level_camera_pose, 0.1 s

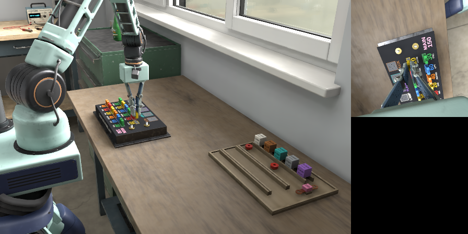R -151 551 1275, 0 100 -2, -91 -1 -41, 8. Base. Camera 645, 0 41 91, 100 0 0
R462638569500600498409499459008 B500500500

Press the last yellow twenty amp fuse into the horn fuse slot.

R462638569500600498409499459000
